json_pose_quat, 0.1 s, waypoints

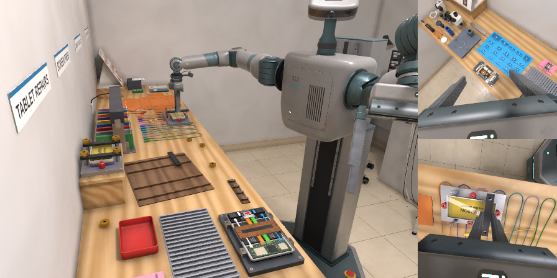R 217 -812 829, 0 0 -100, 30 95 0, 21. L 576 538 1104, 41 25 -88, 52 -85 0, 128. Base. Camera 1042 697 1361, -53 -76 -39, -82 57 1
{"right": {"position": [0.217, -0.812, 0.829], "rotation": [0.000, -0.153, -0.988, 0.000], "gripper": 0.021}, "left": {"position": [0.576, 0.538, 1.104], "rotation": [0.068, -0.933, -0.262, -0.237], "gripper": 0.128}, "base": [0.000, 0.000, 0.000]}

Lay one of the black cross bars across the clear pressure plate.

{"right": {"position": [0.217, -0.812, 0.817], "rotation": [0.002, -0.149, -0.989, 0.001], "gripper": 0.012}, "left": {"position": [0.576, 0.539, 1.104]}}
